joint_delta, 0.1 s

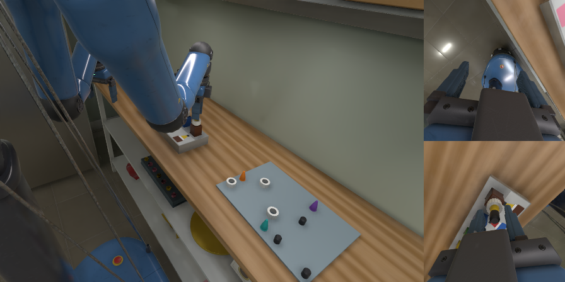R joints -40 28 79 0 -108 88, 477 118 133, 0 0 -100, -74 -67 0, 39. L joints 58 -12 127 0 -113 -17, 227 449 116, 3 4 -100, 66 -75 -1, 94. Torso joints 784. Base. Camera 14 -504 555, 55 61 -57, 79 -61 10

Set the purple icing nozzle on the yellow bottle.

R501500526499480499500 B500500500
